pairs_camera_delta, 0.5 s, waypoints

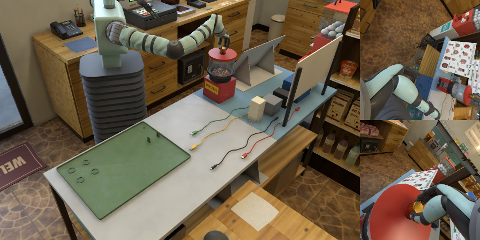R 244 -405 1727, 0 79 61, 74 -40 53, 22, tips 13 22 104, 20 56 105, 5 56 106. L -172 -727 2047, 56 57 -59, -32 -51 -80, 81, tips 13 10 103, 18 -89 104, 3 -90 105. Base. Camera 1063, 1 -79 -62

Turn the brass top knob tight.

R: position x=+0 y=-1 z=+0 rotation rx=+0.1 ry=+42.3 rz=+33.2 grip=-15 thumb thumb_x=+2 thumb_y=+15 thumb_z=-5 index index_x=-1 index_y=-7 index_z=-2 middle middle_x=+0 middle_y=-9 middle_z=-3 | L: position x=+1 y=+0 z=+1 middle middle_x=+0 middle_y=+0 middle_z=+0 | base forward=+0 left=+0 turn_left=+0.0
